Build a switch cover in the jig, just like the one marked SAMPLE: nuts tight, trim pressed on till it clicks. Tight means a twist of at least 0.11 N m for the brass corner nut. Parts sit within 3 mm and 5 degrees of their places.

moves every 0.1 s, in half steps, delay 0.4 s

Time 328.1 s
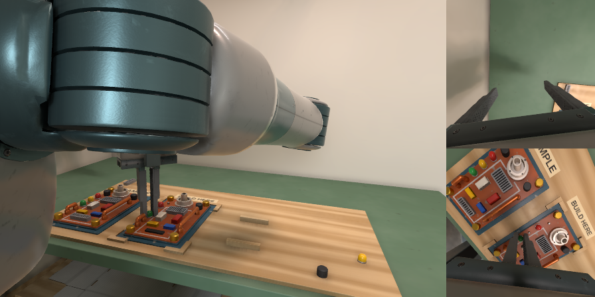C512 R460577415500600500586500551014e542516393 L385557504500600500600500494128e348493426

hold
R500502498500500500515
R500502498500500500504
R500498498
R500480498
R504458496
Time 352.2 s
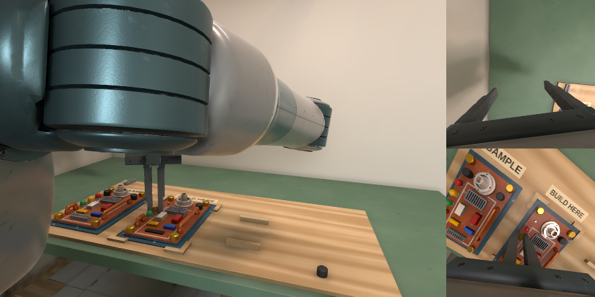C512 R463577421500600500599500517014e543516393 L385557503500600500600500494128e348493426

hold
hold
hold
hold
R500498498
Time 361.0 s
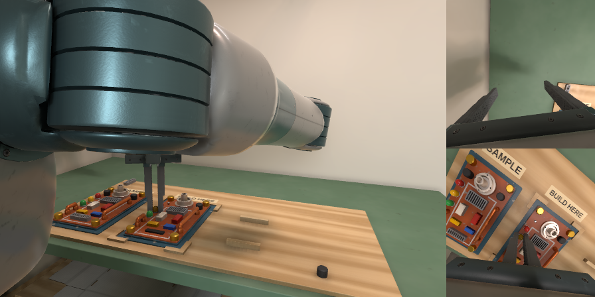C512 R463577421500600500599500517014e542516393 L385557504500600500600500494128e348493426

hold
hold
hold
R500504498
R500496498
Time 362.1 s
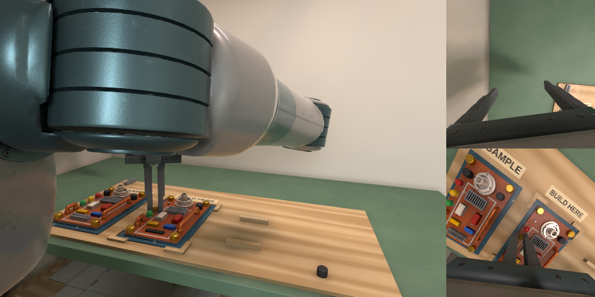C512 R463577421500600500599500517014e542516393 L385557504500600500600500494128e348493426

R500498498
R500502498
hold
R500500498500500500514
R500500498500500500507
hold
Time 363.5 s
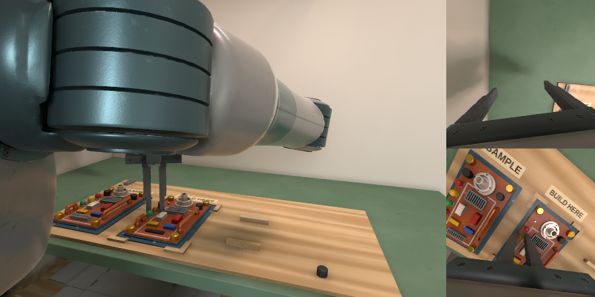C512 R463575421500600500599500517021e543514393 L385557504500600500600500494128e348493426

R614488421500520500500e607488410
R617498419500520500500
R617500417498520500500
R615500417498520500500
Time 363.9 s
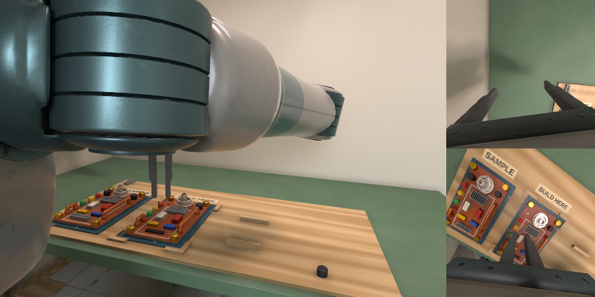C512 R471564416500600500599500510021e553508387 L385557504500600500600500494128e348493426

R615500417498520500500
R615502417498518498500
R615500417498518498500
R615500419498518498500
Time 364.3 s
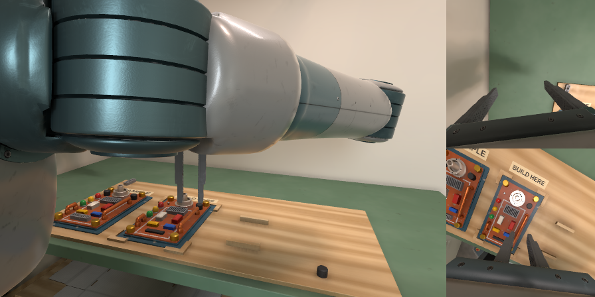C512 R491563402499600501600501498034e572507368 L385557504500600500600500494128e348493426

R617500419498520500500e557476338
R615500419498520500500e548472331
R615500419500520500500e534468328
R613502417500520498500
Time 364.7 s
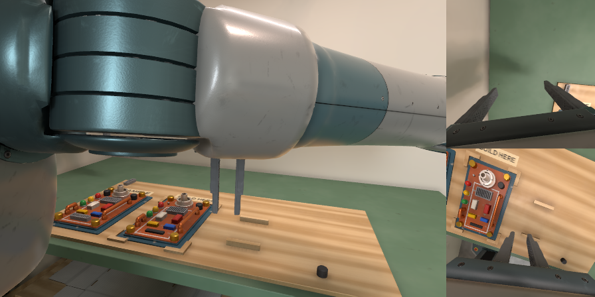C512 R511563389500600501599500487034e586506343 L385557504500600500600500494128e348493426

R611514419500520498500
R602526428500518498500
R573544448498514498500
R540552470500510498500
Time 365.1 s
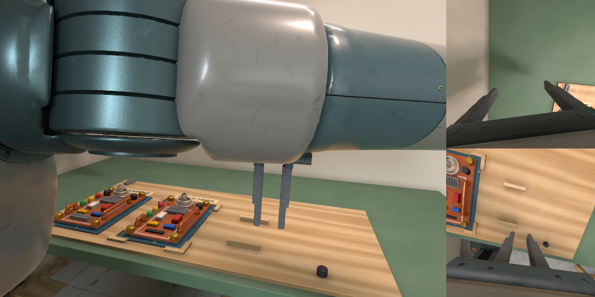C512 R531564376499600500597501476034e593500312 L385557503500600500600500494128e348493426

R515548489
R504534496
R500518498500502500500
hold
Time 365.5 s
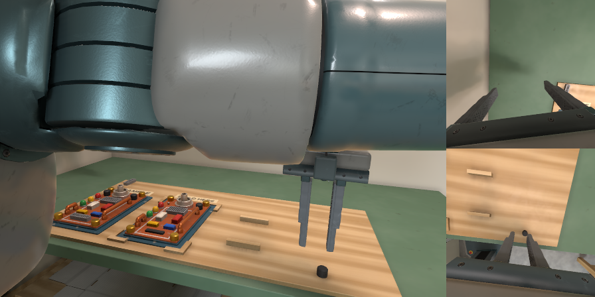C512 R547568365499600500594501467034e593497294 L385557503500600500600500494128e348493426

R498500498
hold
hold
hold
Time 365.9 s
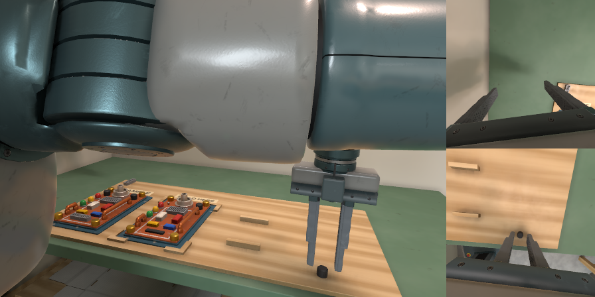C512 R549575364500600500593500464034e593497292 L385557504500600500600500494128e348493426

hold
R496498500
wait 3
R494506494
R491514488
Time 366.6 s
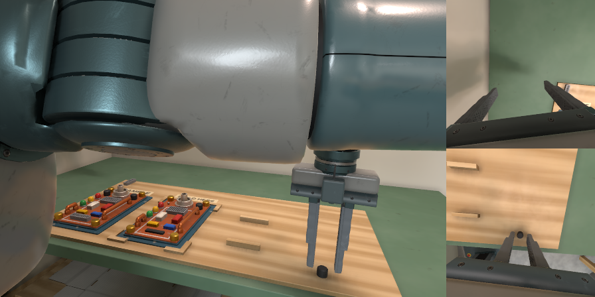C512 R549575364500600500593500464034e593497292 L385557503500600500600500494128e348493426

R491516490
R494514494
R496508496
hold
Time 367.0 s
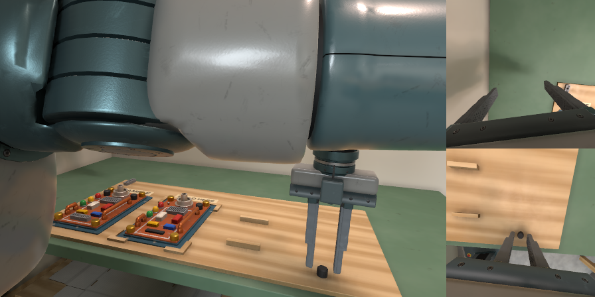C512 R548576364500600500593500464034e593497292 L385557503500600500600500494128e348493426

R498500498
hold
R498498498500500500466
hold
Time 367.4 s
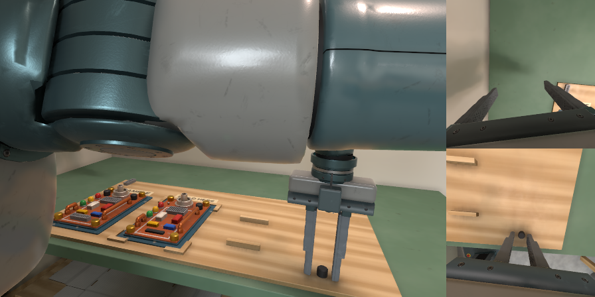C512 R547579363500600500593500464034e593498292 L385557504500600500600500494128e348493426

hold
hold
R498500498
hold
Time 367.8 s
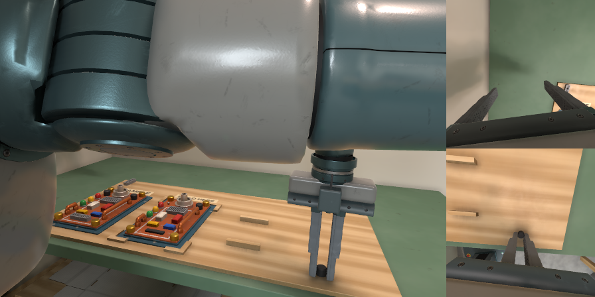C512 R547579363500600500593500464017e593498292 L385557503500600500600500494128e348493426

R498502498
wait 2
R498478500
R496454500500502500500
R487424511500508500500
R469410522500514500500
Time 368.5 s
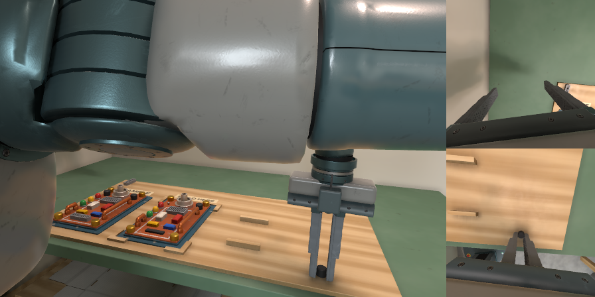C512 R547579363500600500593500464017e593498292 L385557503500600500600500494128e348493426

R443428547500518498500
R420458569500520498500
R405484584498520500500e496530667
R399494588500520500500
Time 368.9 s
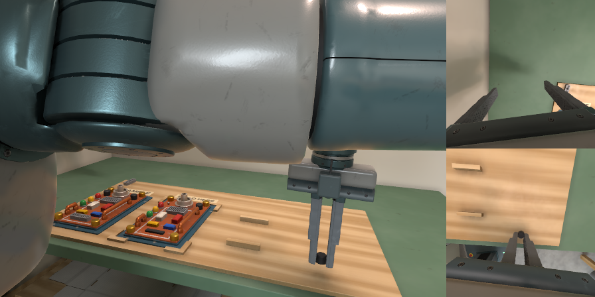C512 R546569364499600500592501461017e593497294 L385557503500600500600500494128e348493426

R399496586500520500500
R397498584502520500500
R397498586502520500500
R397498586502520500500
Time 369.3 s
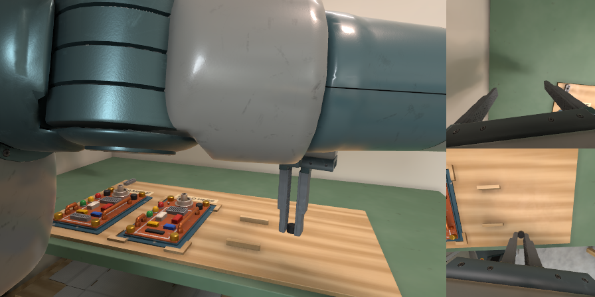C512 R531564377500600499587500450017e592502319 L385557504500600500600500494128e348493426

R399498588500520500500e434512644
R399498586500520500500
R399496586502520500500
R397496586502520500500
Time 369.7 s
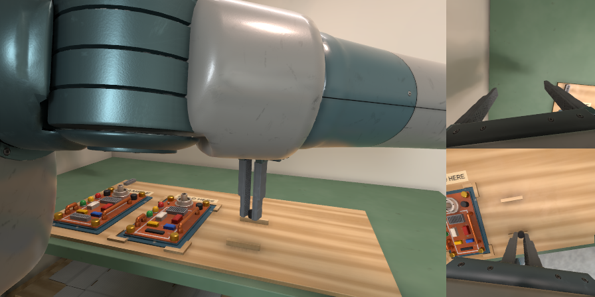C512 R514564392500600500580500440017e584506346 L385557504500600500600500494128e348493426

R399498586502520500500
R399498586502520502500
R399498586502520502500
R401500586502520500500
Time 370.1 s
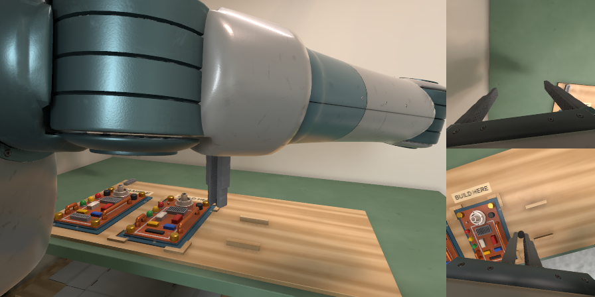C512 R497564407500600499572499431017e571507368 L385557504500600500600500494128e348493426

R403508584502520500500
R410520577502520500500
R435540556
R464552530504508502500
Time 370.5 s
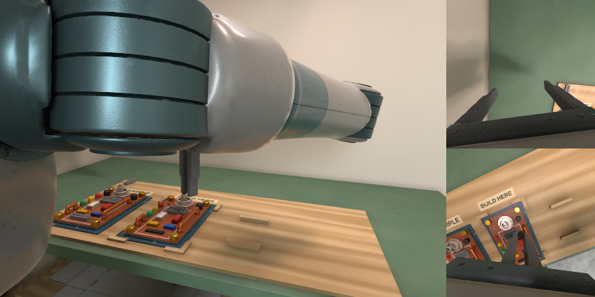C512 R480564422500600499563499423017e555509385 L385557504500600500600500494128e348493426

R487548511504504502500
R498532502
R500514500
R502506498
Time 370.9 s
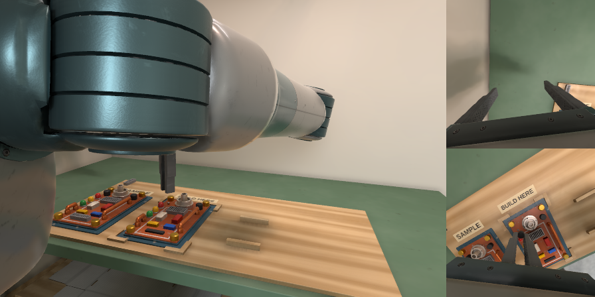C512 R467569433500600499556499417017e542512394 L385557504500600500600500494128e348493426

hold
hold
R500498498
hold
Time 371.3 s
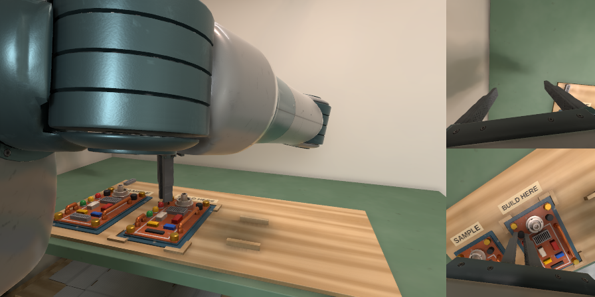C512 R467574433500600500555500417017e542515394 L385557504500600500600500494128e348493426

hold
hold
hold
R502498498
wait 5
R502502496e498494502
R500504496e498496502
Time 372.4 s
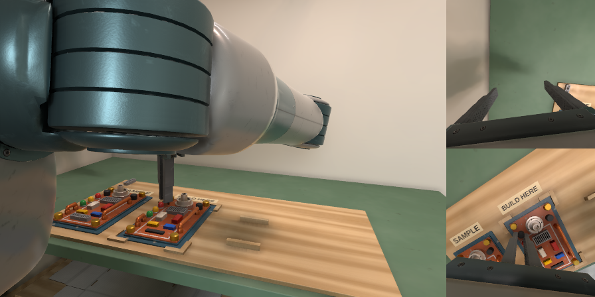C512 R467574433500600500556500417017e542515394 L385557504500600500600500494128e348493426

R500506498
R500506498
R500506498
R500506498
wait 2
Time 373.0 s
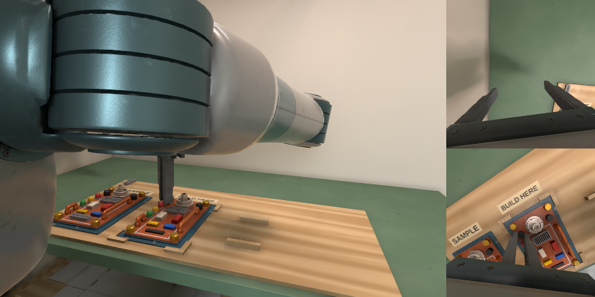C512 R467575433500600500556500417017e542514394 L385557504500600500600500494128e348493426

hold
R500504498
R500508498
R502512498
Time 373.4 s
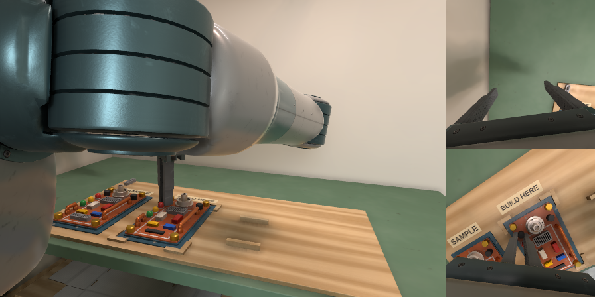C512 R467576433500600500556500417017e542515393 L385557504500600500600500494128e348493426

R502514498
hold
R502512498
hold
hold
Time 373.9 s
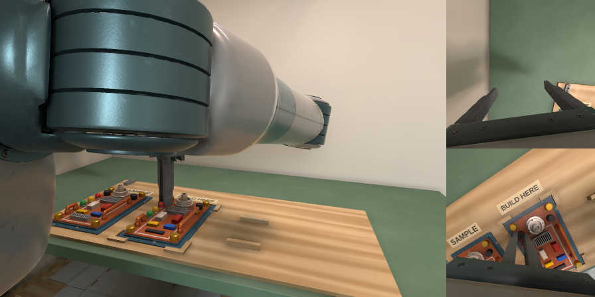C512 R467576433500600501556501417017e542515393 L385557503500600500600500494128e348493426

R502504498
R502496498
R502494498
hold
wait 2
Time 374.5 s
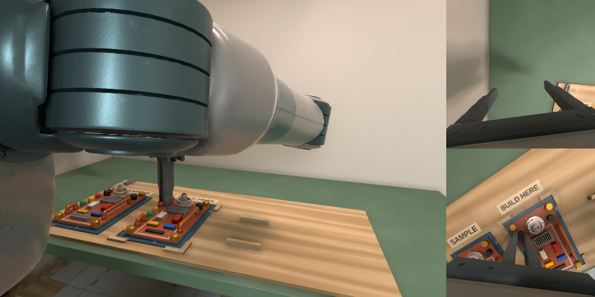C512 R467576433500600500556500417017e542515393 L385557504500600500600500494128e348493426

hold
R500494498
hold
hold
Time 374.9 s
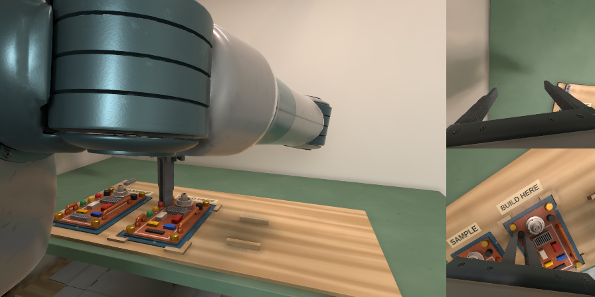C512 R467576433499600500555500417017e542515393 L385557504500600500600500494128e348493426

R500498498
R500502498
hold
R500502498500500498515
R500500498500500498504
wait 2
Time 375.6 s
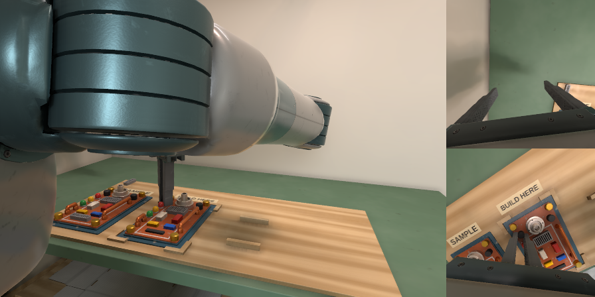C512 R467576433499600500555500417017e542515393 L385557504500600500600500494128e348493426

hold
R500490498
R500480498
R500472498
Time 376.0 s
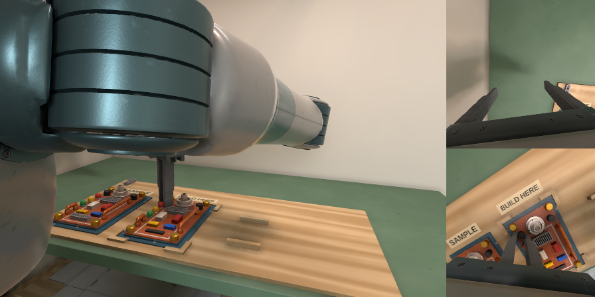C512 R467577433500600500555500417021e542515394 L385557504500600500600500494128e348493426

R500468496500498502500
R500474492500484500500
R497482488500466500500
R495490482500452500500
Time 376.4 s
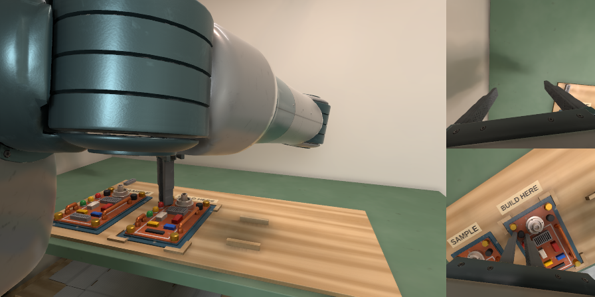C512 R467574433500600500555500417021e542514394 L385557504500600500600500494128e348493426

R493496480500444500500
R493500478500440500500
R493502480500440500500
R493504482500450500500
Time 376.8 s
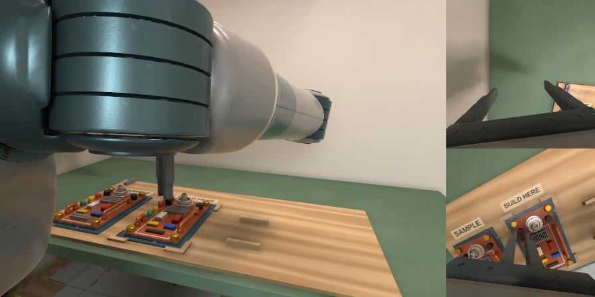C512 R467571432500600500568500426021e542512394 L385557504500600500600500494128e348493426

R495506486500462500500
R497504490500476500500
R498502494
hold
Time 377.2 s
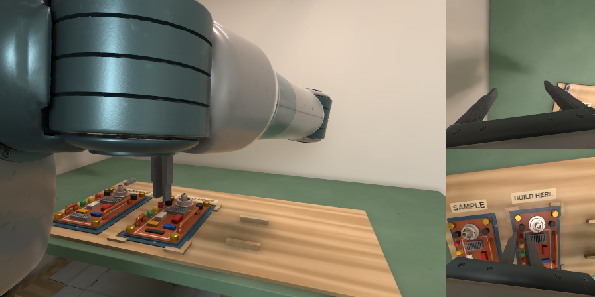C512 R465571429500600500589500453021e542512394 L385557504500600500600500494128e348493426

hold
hold
hold
hold
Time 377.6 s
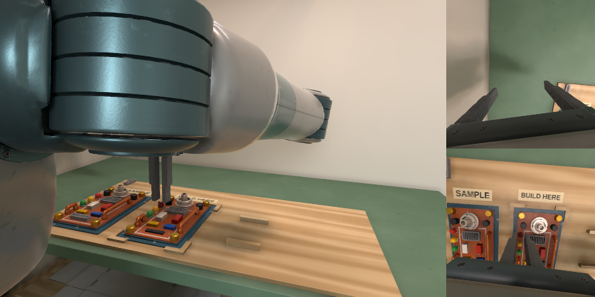C512 R465572428500600500593500463021e542512394 L385557504500600500600500494128e348493426

hold
R500508498
R500518496
R500522496
R500518498
hold
R502504498
hold
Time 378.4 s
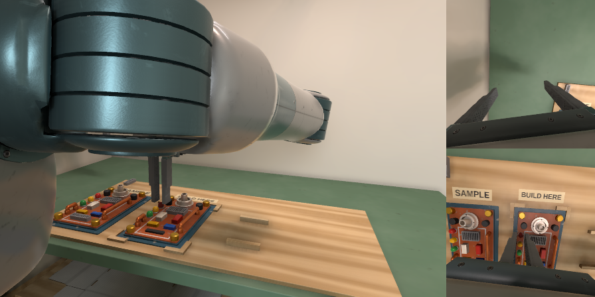C512 R465574428500600500593500463021e542513394 L385557504500600500600500494128e348493426

R500500498500500500480
hold
hold
hold
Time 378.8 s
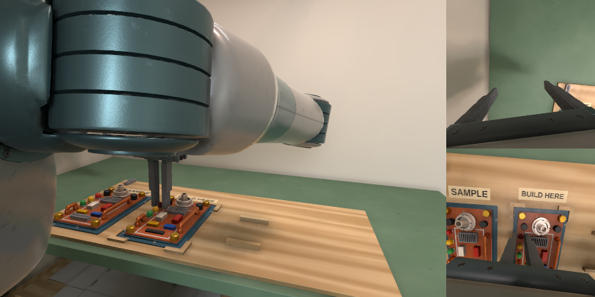C512 R465576428500600500593500463021e542514393 L385557504500600500600500494128e348493426

hold
hold
hold
R502500498
hold
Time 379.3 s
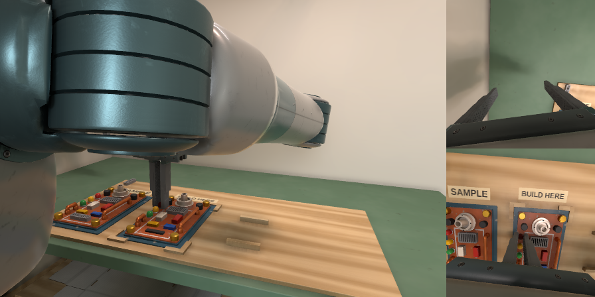C512 R465576428500600500593500463014e542514394 L385557504500600500600500494128e348493426

hold
hold
R500506498
R500512498
R500514498
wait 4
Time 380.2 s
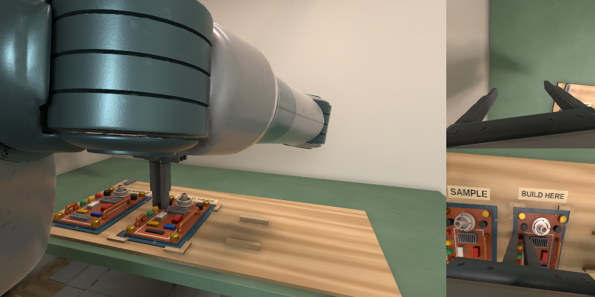C512 R465576428500600500593500463014e542515393 L385557503500600500600500494128e348493426

hold
R500504498
R500496498
R500494498
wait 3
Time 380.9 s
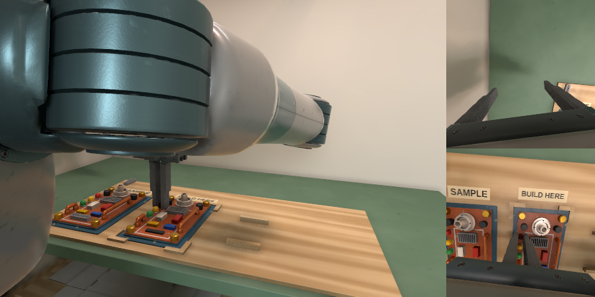C512 R465576428500600500593500463014e542515393 L385557503500600500600500494128e348493426

hold
hold
hold
hold
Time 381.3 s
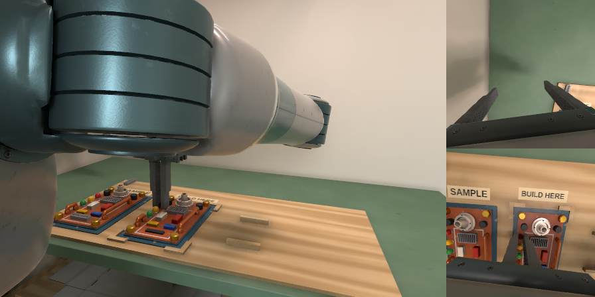C512 R465576428500600500593500463014e542515393 L385557504500600500600500494128e348493426

R500494498
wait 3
R500498498 L521500485500484500460
R500502498 L545504473500466500460
L576510459500444500460
R502500498500500500514 L597512450500428500470
R502498498500500500507 L611516443500418500500
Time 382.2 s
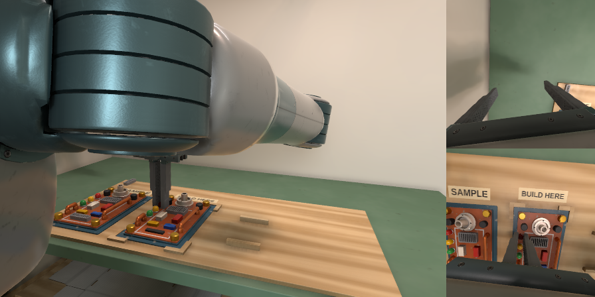C512 R465576428500600500593500463014e542514393 L385557504500600500600500494128e348493426

R502496498 L615516439500412498500
R500480496 L615516439500412498500
R502458498 L613518441500412498500
R516428503 L603534446500412498500
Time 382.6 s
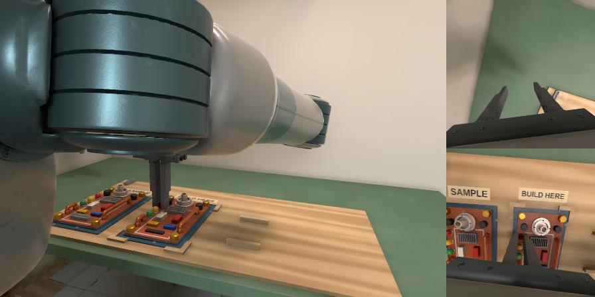C512 R465576428500600500593500463028e542515393 L398559497500600500596500527065e350494427

R537412510 L589552453500416498500
R571424520 L560564466500432498500
R598448528500500500524 L531564480500452498500
R618470535 L512548491500472498500
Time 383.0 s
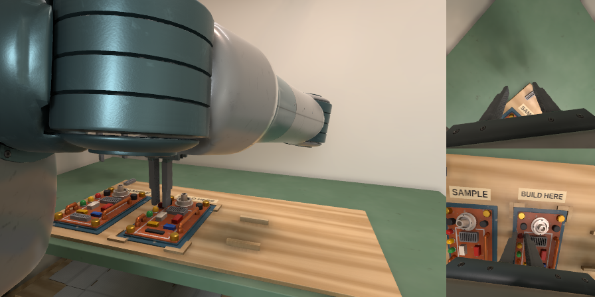C512 R465572428500600500593500463021e543511394 L417562488500600501570500571065e358496428

R624478537 L502532496
R626482537e559482450 L500516498500496500500
R622484535
R606486530 L498502498
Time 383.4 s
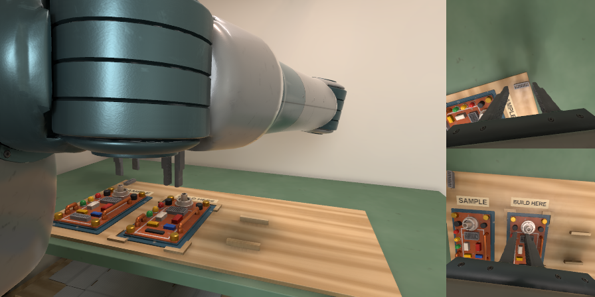C512 R478561432500600500593500463039e552505388 L427573483500600500538500592065e362502428

R584490525
R555492517
R533494510
R516494503
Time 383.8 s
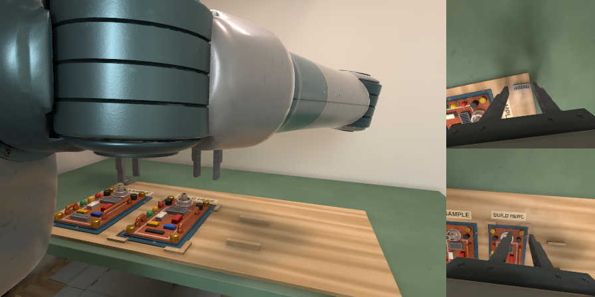C512 R496558438499600500593500463045e560503382 L428576483500600500535500594065e362503428

hold
hold
hold
R498498500
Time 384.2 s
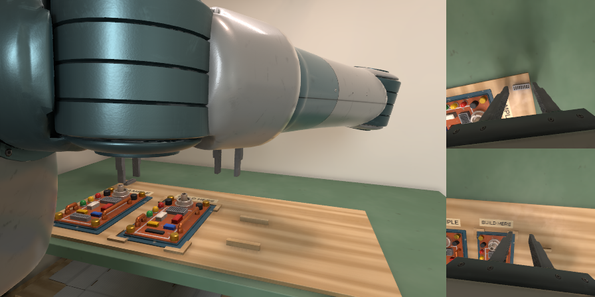C512 R509557442500600500593500463045e564502378 L428576483500600500535500594065e362503428

hold
hold
hold
hold
hold
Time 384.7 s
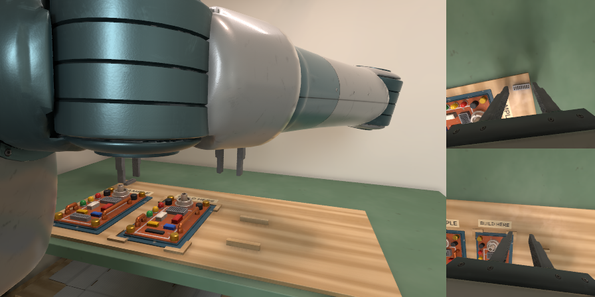C512 R509557442500600500593500463045e564502378 L428576483500600500535500594065e362503428

R496500496 L496498498
hold
hold
L498498498
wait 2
L500506500
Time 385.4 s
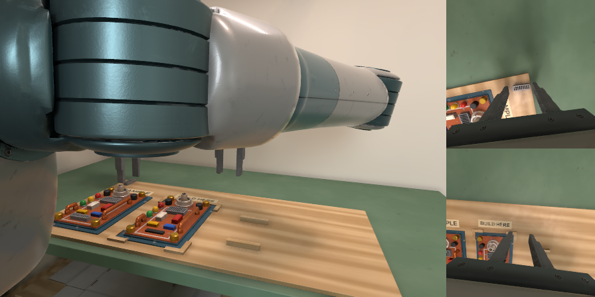C512 R509557442500600500593500463045e564502378 L427576483500600500535500594065e362503428

L502512502
L502516502500498500500
L500512502
L498506500
L498502498
hold
L498498498500500500460
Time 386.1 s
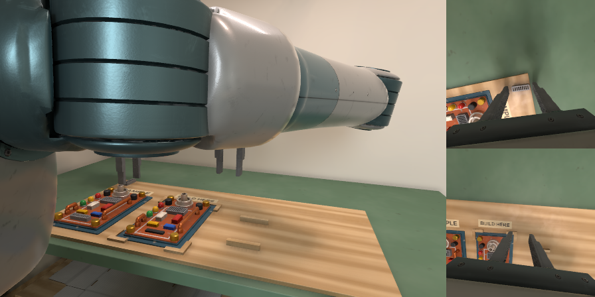C512 R509557442500600500593500463045e564502378 L428578484500600500535500594065e363505428

L498498498500500500460
L498498498500500500460
L500498498500500500490
L500498498500500500490
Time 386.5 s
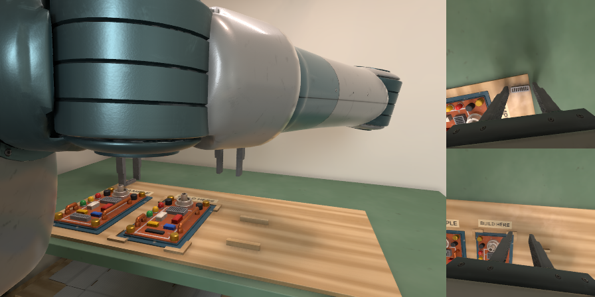C512 R509557442500600500593500463045e564502378 L428579484500600500534500594064e363505428

L498500496500500500490
L498500496
hold
L498500498
